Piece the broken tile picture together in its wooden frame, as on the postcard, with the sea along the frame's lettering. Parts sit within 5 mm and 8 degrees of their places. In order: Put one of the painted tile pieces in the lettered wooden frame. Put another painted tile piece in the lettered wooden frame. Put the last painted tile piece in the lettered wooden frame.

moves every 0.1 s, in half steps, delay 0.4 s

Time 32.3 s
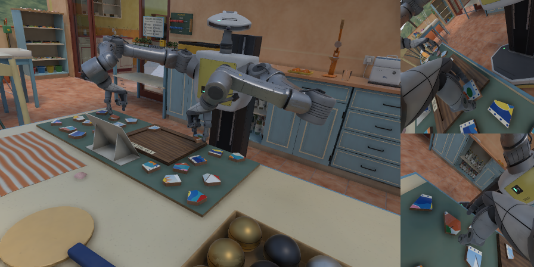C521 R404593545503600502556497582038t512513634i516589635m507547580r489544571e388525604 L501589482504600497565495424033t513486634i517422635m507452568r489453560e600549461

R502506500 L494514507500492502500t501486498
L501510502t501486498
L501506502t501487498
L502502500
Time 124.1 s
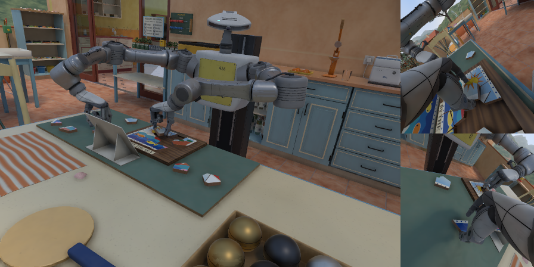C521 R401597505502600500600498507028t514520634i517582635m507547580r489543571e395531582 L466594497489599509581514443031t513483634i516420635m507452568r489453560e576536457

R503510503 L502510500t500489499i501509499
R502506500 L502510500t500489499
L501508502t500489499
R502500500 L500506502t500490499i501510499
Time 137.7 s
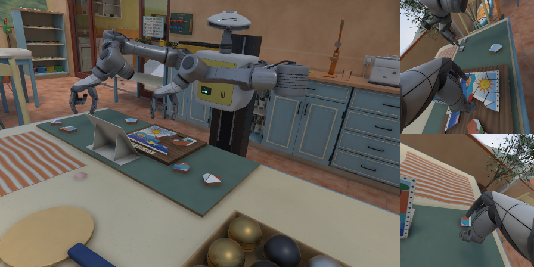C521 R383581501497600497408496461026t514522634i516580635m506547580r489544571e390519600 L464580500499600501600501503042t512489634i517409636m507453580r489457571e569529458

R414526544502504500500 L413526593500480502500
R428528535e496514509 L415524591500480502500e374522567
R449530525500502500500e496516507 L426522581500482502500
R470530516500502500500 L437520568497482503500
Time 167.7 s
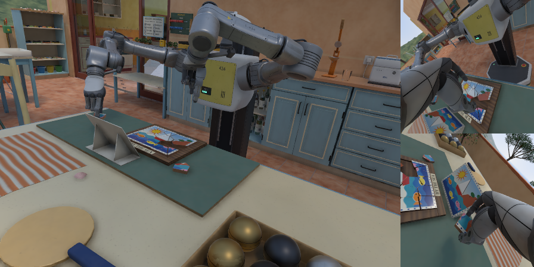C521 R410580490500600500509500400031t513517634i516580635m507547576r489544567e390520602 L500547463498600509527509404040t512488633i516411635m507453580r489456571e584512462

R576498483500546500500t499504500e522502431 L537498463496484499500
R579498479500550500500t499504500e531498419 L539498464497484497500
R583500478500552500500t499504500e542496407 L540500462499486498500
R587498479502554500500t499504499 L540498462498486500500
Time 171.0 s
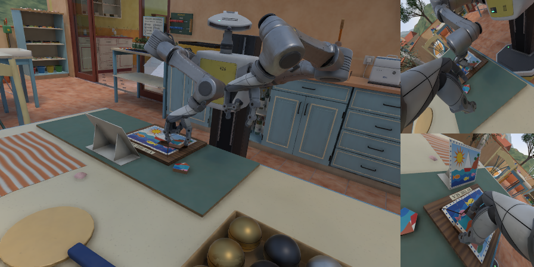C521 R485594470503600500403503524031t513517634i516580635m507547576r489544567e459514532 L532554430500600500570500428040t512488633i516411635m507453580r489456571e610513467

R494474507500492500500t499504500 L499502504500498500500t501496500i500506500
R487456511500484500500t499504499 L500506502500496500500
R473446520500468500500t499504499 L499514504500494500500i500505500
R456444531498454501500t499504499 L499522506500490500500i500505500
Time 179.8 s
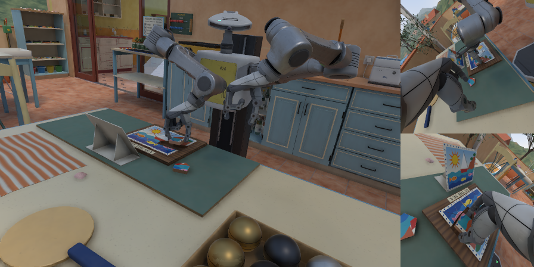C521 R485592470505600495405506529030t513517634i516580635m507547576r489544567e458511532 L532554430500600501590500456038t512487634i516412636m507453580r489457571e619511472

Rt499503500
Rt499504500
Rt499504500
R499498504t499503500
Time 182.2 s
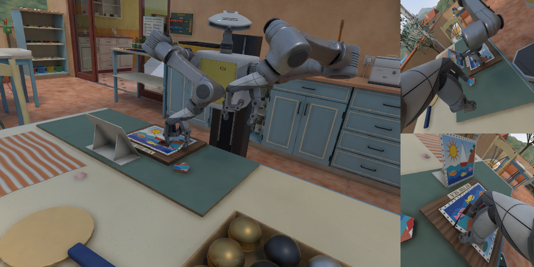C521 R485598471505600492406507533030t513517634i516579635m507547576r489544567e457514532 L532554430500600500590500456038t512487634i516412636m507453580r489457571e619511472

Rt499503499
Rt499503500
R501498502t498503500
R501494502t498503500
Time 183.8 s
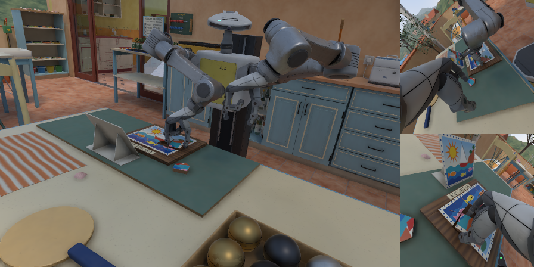C521 R485596471505600492406507533030t513517634i517580635m507547576r489544567e457513532 L532554430500600501590500456038t512487634i516412636m507453580r489457571e619511472

R497498497500502500500t499504499
R495498495500504500500t499504499
R495498497t499503499
R498498500500502500500t499503499
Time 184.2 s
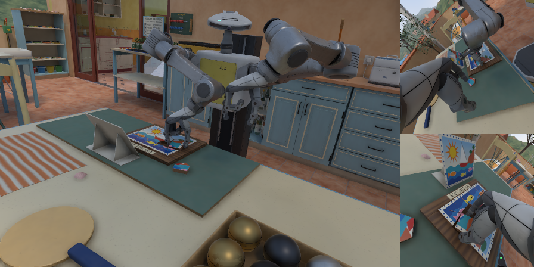C521 R485596471505600492406507533029t513518634i517580636m507547576r489544567e457513532 L532554430500600501590500456038t512487634i516412636m507453580r489457571e619511472

R498500501t499504500
R500502502t499504500
R500504502t499504500
R500504502t499504499
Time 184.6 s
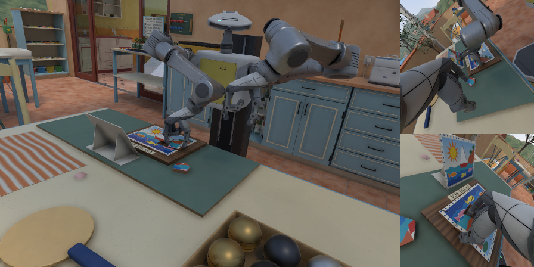C521 R484596469505600492406507535029t513517634i517579636m507547576r489544567e458514532 L532554430500600501590500456038t512487634i516412636m507453580r489457571e619511472

Rt498504499
Rt498504499
Rt498504500
Rt498504500
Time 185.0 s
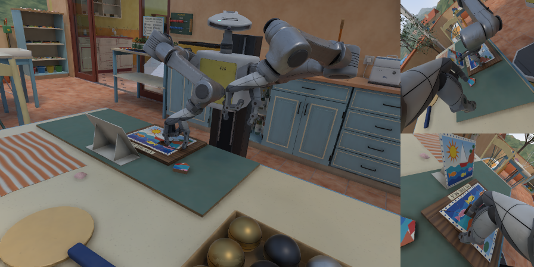C521 R484597469505600492406507535029t513518634i516579636m507547576r489544567e458515532 L532554430500600501590500456038t512487634i516412636m507453580r489457571e619511472

Rt498504500
Rt498504499
R500500502t498504499
Rt498503499
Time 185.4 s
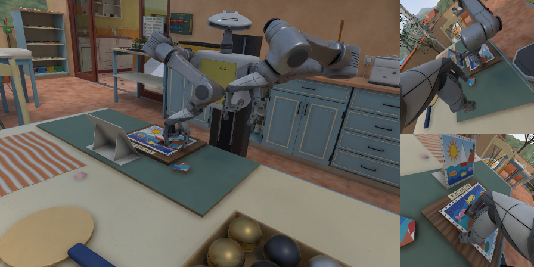C521 R484597469505600492406507535029t513518634i516579636m507547576r489544567e458515532 L532554430500600501590500456038t512487634i516412636m507453580r489457571e619511472

Rt498503500
Rt498504500
R499494504t498504500
R499488504t498504499
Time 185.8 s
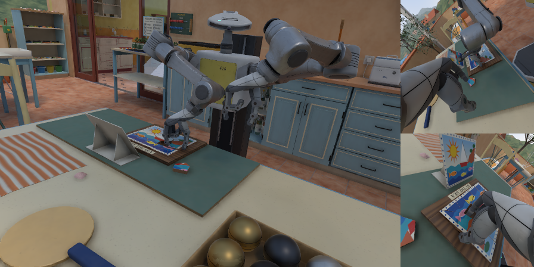C521 R484598469505600492406507535029t513518634i516579636m507547576r489544567e458515531 L532554430500600501590500456038t512487634i516412636m507453580r489457571e619511472

R500488502t498504499
R500490502t498503499
Rt498503500
Rt498503500
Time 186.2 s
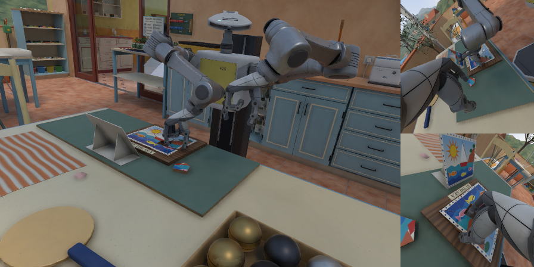C521 R484596469505600492406507535029t513518634i517579636m507547576r489544567e458514532 L532554430500600501590500456038t512487634i516412636m507453580r489457571e619511472

Rt498504500
Rt498504499
Rt498504499
Rt498504499
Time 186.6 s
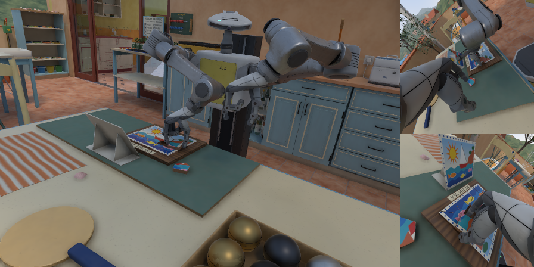C521 R484596469505600492406507535029t513517634i517579636m507547576r489544567e458514532 L532554430500600501590500456038t512487634i516412636m507453580r489457571e619511472

Rt498504500
Rt498503500
Rt498504500
R501494504t498504499
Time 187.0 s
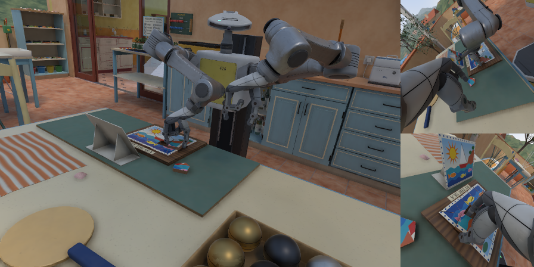C521 R484596469505600492406507535029t513518634i517579636m507547576r489544567e458514532 L532554430500600501590500456038t512487634i516412636m507453580r489457571e619511472

R501490504t498504499
R500486502t498504499
R500488502t498503500
Rt498503500
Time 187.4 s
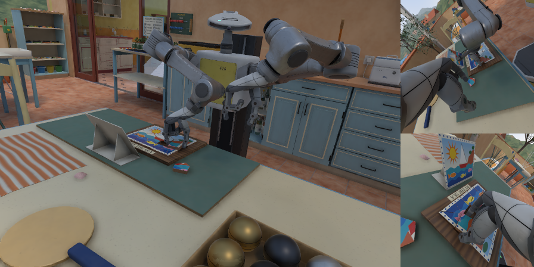C521 R484596469505600492406507535029t513518634i517579636m507547576r489544567e458514532 L532554430500600501590500456038t512487634i516412636m507453580r489457571e619511472

Rt498504500
Rt498504499i500497499
Rt498504499
Rt498504499
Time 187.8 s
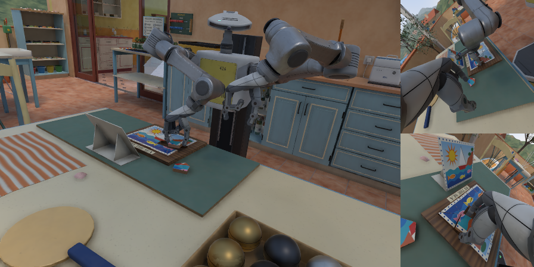C521 R484594469505600492406507535029t513517634i517579636m507547576r489544567e458513532 L532554430500600501590500456038t512487634i516412636m507453580r489457571e619511472

Rt498504500
Rt498503500
Rt498504500
Rt498504500
R499500504496502501500t498504500
R501502506491506502500t498504500e504496501
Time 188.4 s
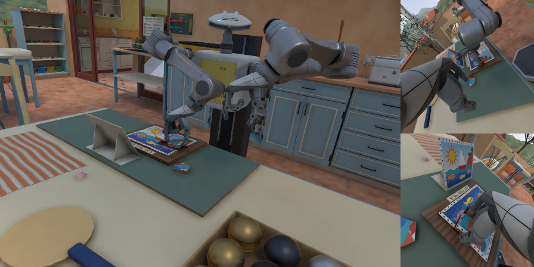C521 R484594469505600492406507535029t513517634i516579635m507547576r489544567e458513532 L532554430500600501590500456038t512487634i516412636m507453580r489457571e619511472

R512508511t498504499e547452503
R508506510491506502500t498504499e604402510
R499494504489508504500t498503499e607408515
R493490503491508504500t498503500
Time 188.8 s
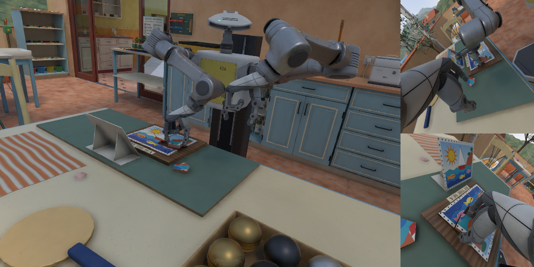C521 R484594470504599489407507536029t513518634i516579635m507547576r489544567e457512532 L532554430500600501590500456038t512487634i516412636m507453580r489457571e619511472

R495496503496504501500t498504500
R495500503t498504500
Rt498504499
Rt498504499
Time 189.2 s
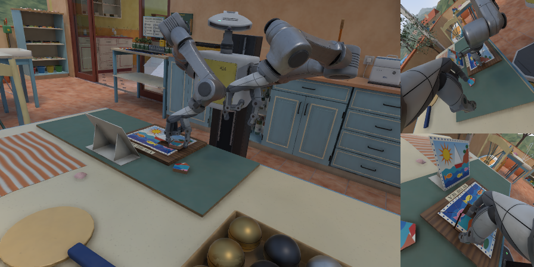C521 R485595470501599483409508540029t513517634i516579635m507547576r489544567e474496535 L533553430500600501590501456038t512487634i516412636m507453580r489457571e619511472

Rt498504499
Rt498503500
Rt498503500
Rt498504500
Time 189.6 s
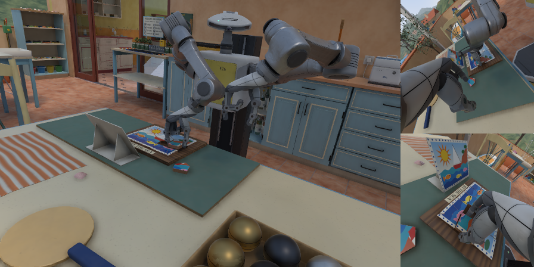C521 R485595470501598482409508541029t513518634i516579635m507547576r489544567e474496535 L532554430500600501590500456038t512487634i516412636m507453580r489457571e618511472

Rt498504499
R499502504t498504499 L501502504
R499510504t498504499e507516497 L499510504e497512497
R500516502t498503500e507522497 L500516502e497520497
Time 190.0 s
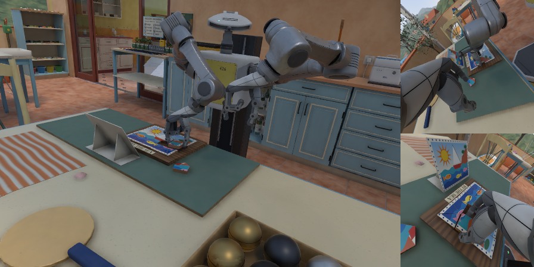C521 R485595470501598483409508541029t513517634i516579635m507547576r489544567e474496535 L532554430500600501590500456038t512487634i516412636m507453580r489457571e618511472

R500510502t498503500e505520497 L500510502e497516497
Rt498504500
Rt498503500
Rt498504499
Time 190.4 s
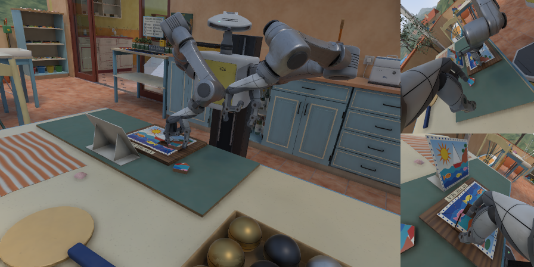C521 R485598470501598483409508540029t513518634i516579635m507547576r489544567e475498535 L532556430500600500590500456038t512487634i516412636m507453580r489457571e619513472

Rt498504499
Rt499503499 Lt500502500i500498500
Rt499501500i500499500
Rt500500501i500501500
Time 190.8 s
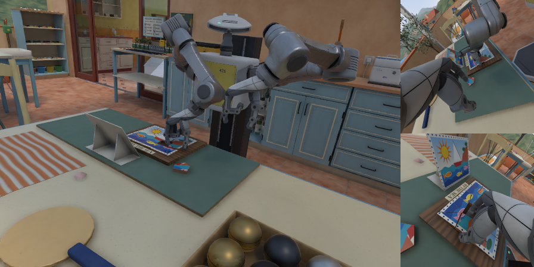C521 R485598470501598483409508541029t513517634i516579635m507547576r489544567e474498535 L532556430500600500590500456038t512487634i516412636m507453580r489457571e619513472

Rt500499500
Rt500499500i500501500
Rt500498500i500502500
Rt500497500i500505500m500500501r500500501
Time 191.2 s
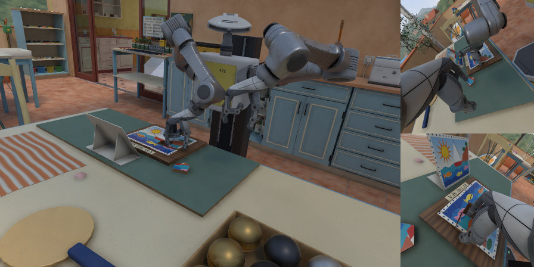C521 R485598470501598483409508541030t513517635i516580635m507547576r489544567e475498535 L532556430500600500590500456041t512488634i516410636m507453580r489457571e619513472

Rt499496500i500507500m500500503r500499503
Rt500498500m500500504r500499503
Ri500503500r500500503
R500496502
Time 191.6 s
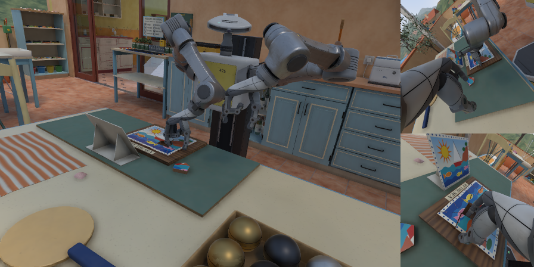C521 R485598470501598483409508541033t513515634i516582635m507547576r489544567e475498535 L532556430500600500590500456041t512488634i516410636m507453580r489457571e619513472

R501476502r500500501e491500502 L495504503500498500500
R499448504 L488510506500494500500
R494428507 L469522509500488500500
R490420510t500498500i500503500 L450532513500484502500
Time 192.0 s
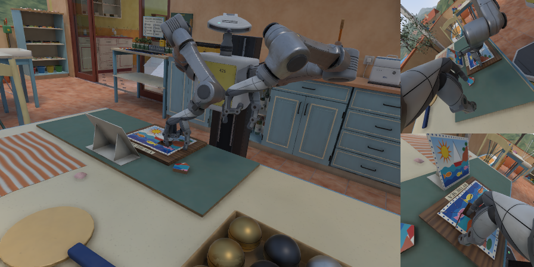C521 R485598470501598483409508541038t512513634i516588635m507547580r489544571e474498535 L532556430500600501590500456041t512488634i516410636m507453580r489457571e619513472

R473418518504500501500t499495499i500506500 L424546517500480502500
R454418532t499492499i500509500 L405554519500478502500
R431422548506500499500t498490500i500510500e452442548 L394562523500478502500e445514473
R414426560506500499500t498489500i500510500 L392566522498478501500
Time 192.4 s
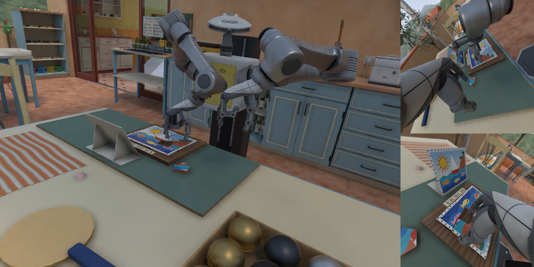C521 R484585471501598482409508540039t512513634i516588635m507547580r489544571e471491539 L526561431500600501593501463041t512488634i516410636m507453580r489457571e617515471

R405432566506500501500t498489500i500510500 L405566521498480501500
R400442567506500501500t498490499i500510499 L420568518497480503500
R400456569506500501500t499493499i500508499 L443564514499480504500
R400470569508500502500e436476563 L463562510499482504500e476516490
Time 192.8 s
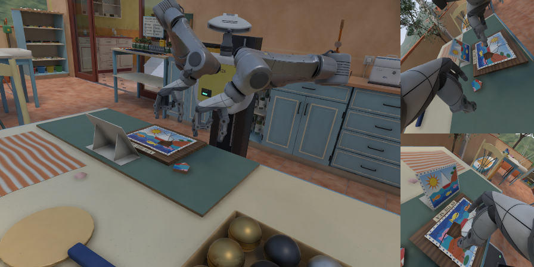C521 R471569479501599486409507540057t510501634i516601636m507547580r489544571e461479549 L506574434499600501598501478041t512488634i516410636m507453580r489457571e607517466

R400482569508502502500e439484560 L482554508498486501500
R400492569506502501500e437492557 L493546504498492501500
R400498569506500501500e436498557 L498534501
R400500569506500501500e439502558 L500524502
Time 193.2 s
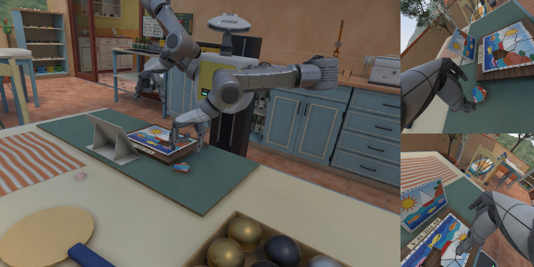C521 R450560493501599489409505540073t509490633i516612634m507547580r489544571e446471564 L493587437499600501600502491041t512488634i516410636m507453580r489457571e599521462

R402502568506500501500e441506558
R405506566506500501500e446510555 L501502504
R415510558506500501500e454514547
R429514549506500501500e463514535
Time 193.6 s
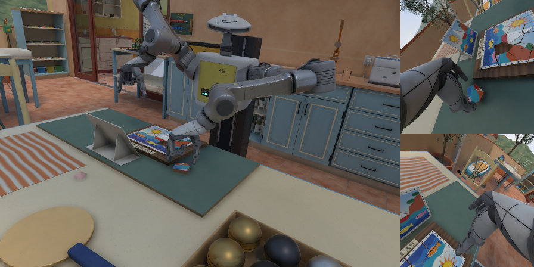C521 R429559507500600493409503541072t509490633i516611635m507547580r489544571e433469578 L492595437498600501600502495041t512488634i516410636m507453580r489457571e598523462

R449516535506500501500
R468516523
R485516513504500501500
R494516507
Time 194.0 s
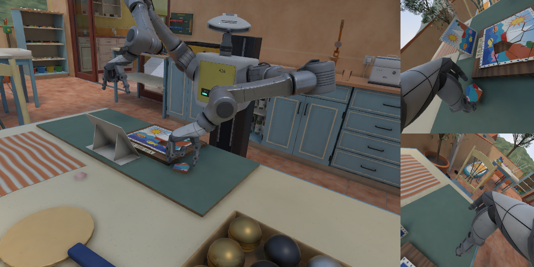C521 R410561520500600498409501540072t509490633i516611635m507547580r489544571e423471589 L492596437498600500600502495041t512488634i516410636m507453580r489457571e598524462

R500512502
R500508502
L500496502
hold
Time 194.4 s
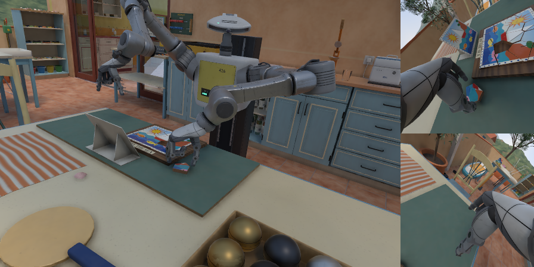C521 R407565522500600500408500540072t509490633i516611635m507547580r489544571e420472590 L492596437498600500600502495041t512488634i516410636m507453580r489457571e598524462

R501498502
hold
hold
hold
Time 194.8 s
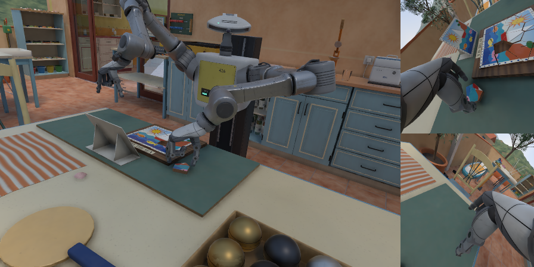C521 R407566522500600500409500540072t509490633i516611635m507547580r489544571e420473590 L492596437498600500600502495041t512488634i516410636m507453580r489457571e598524462

L501504504
L501508504
L503512507
L503514507
L501514504498498500500
L500512502
L500508502
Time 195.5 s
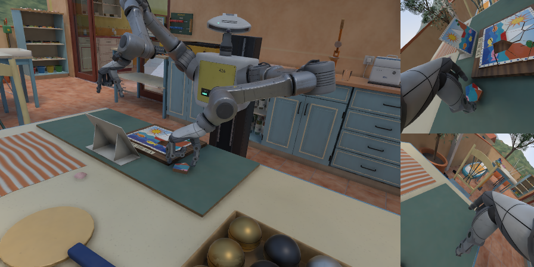C521 R407566522500600500409500540072t509490633i516611635m507547580r489544571e420473590 L492597437498600500600502495041t512488634i516410636m507453580r489457571e598524462

L501504502
hold
L500498502
L500498502
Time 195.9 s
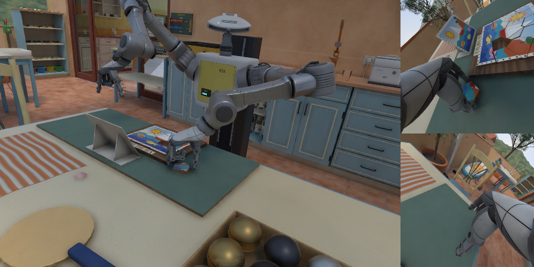C521 R407566522500600500409500540072t509490633i516611635m507547580r489544571e420473590 L492600438498600500600502496041t512488634i516410636m507453580r489457571e598525461

hold
Lt500499500i500501500
Lt501496500i500504500
hold
Li500504500
Lt500498500i499505500
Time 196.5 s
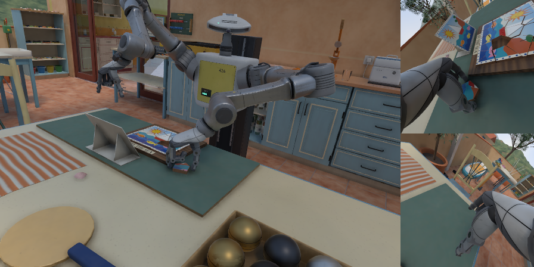C521 R407566522500600500409500540072t509490633i516611635m507547580r489544571e420473590 L492601438498600500600502496040t512488634i517411636m507453580r489457571e598526461

Li499505499
Lt500498500i500506499
Lt500497500i500506500
L500496502t500499500i501501500
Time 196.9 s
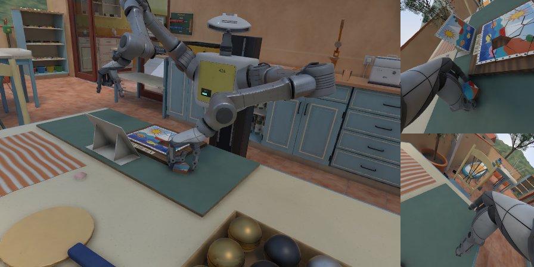C521 R407566522500600500409500540072t509490633i516611635m507547580r489544571e420473590 L492601438498600500600502496033t513484634i516417636m507453580r489457571e598526461

L500486502t500494499i501505499m500500499r500500499
L500476502t500490499i501510498m500500496r500500497
L499468504t501489499i501511499
L498466508500502500500t501488499i501512499m500500497r500500497
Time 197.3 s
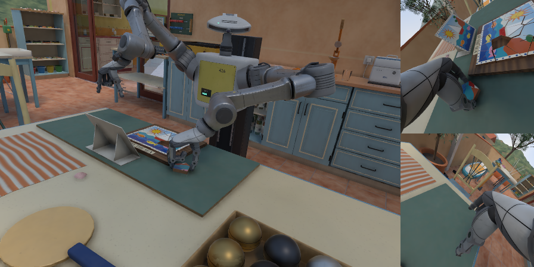C521 R407566522500600500409500540072t509490633i516611635m507547580r489544571e420473590 L492601438498600500600502496032t513484634i516419636m507453580r489457571e598526461

L493466521500506500500t501487498i501512498m500500497r500500497
L483468539500508500500t501487499i501513498m500500497r500500497
L468474567500510500500t501487498m500500497r500500497
L456480592500512500500t501487499m500500497r500499497e466484496
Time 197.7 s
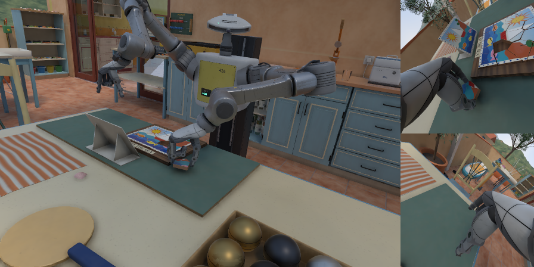C521 R407566522500600500409500540072t509490633i516611635m507547580r489544571e420473590 L492595438498600500600502495030t513483634i516420636m507453576r489457568e599524462

L448490611500514500500t501487498m500500497r500499497
L444496616502514500500
L451504608502514500500t501487498m500499497r500499498
L459508587502514500500
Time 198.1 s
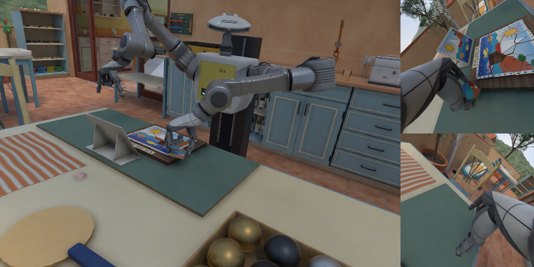C521 R407566522500600500409500540072t509490633i516611635m507547580r489544571e420473590 L486590450498600500599502488030t513482634i516420636m507453572r489456564e596521462

L473510562500512500500e460504495
L483512539500510500500t501488498r500498499
L493510521500508500500t501488498
L498508508501504502500
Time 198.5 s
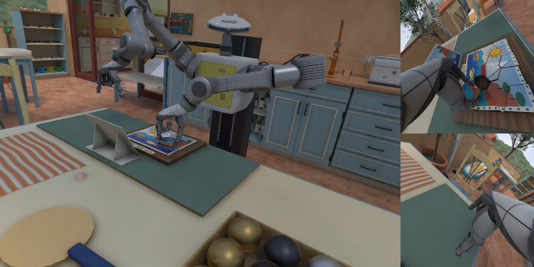C521 R407566522500600500409500540072t509490633i516611635m507547580r489544571e420473590 L476591471498600500598502478030t513482634i516420636m507452568r489455561e587520460

L500506502
L502504500
L501502502
hold
